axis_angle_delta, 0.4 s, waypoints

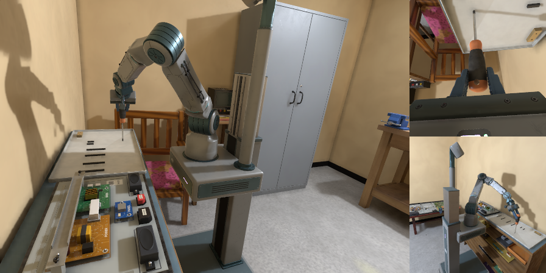R 371 -312 181, 0 -71 -71, 100 -1 1, 33. Base. Camera 434 863 417, -39 -87 -30, -92 38 9

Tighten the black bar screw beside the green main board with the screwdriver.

position: -0.1 0.0 -1.2; rotation: 1.00 0.05 0.00 8.1; gripper: 3.0
base: 0.0 0.0 0.0
